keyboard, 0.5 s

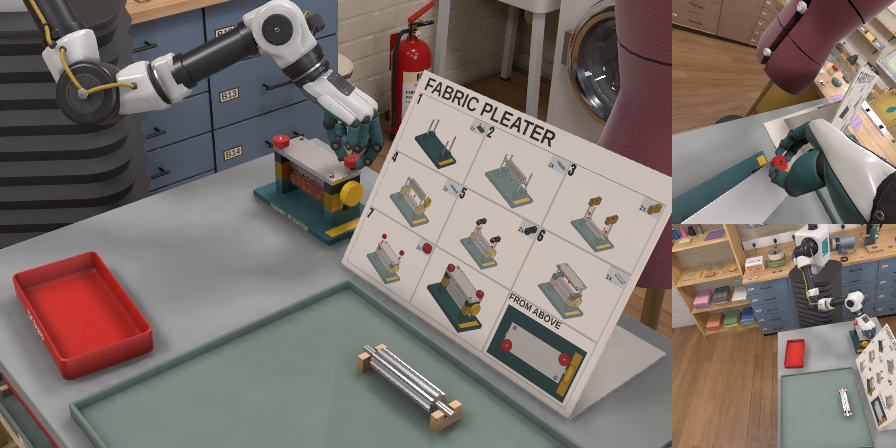R 21 669 1290, 0 100 0, 95 0 -32, 17, tips 21 31 124, 24 64 126, 6 62 125, -10 40 61, -21 40 56. Base. Camera 786, 0 52 85, 100 0 0

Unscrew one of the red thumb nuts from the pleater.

> s1 q25 l1 x17 thumb 3 -12 5 index 2 9 3 middle -1 5 3 ring 0 1 -2 little 0 0 -2
